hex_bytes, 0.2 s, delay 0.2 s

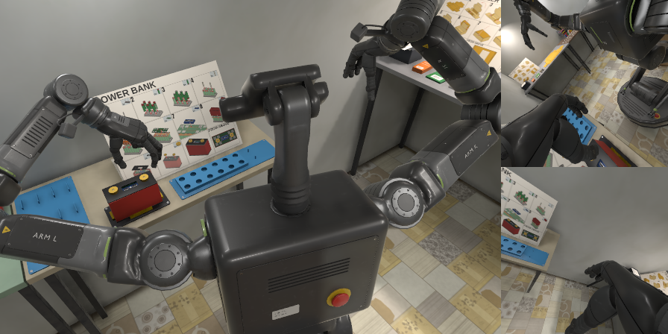R 265 421 765, 0 100 0, -27 0 96, 96, tips 15 -12 123, 21 106 124, 4 106 125, -13 107 122, -28 104 102. L -288 549 623, 0 100 0, -99 0 -13, 60, tips 15 -9 124, 24 -84 125, 7 -84 125, -10 -40 66, -22 -39 59. Base. Camera 761, -1 67 74, 100 2 0

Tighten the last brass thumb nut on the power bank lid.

done
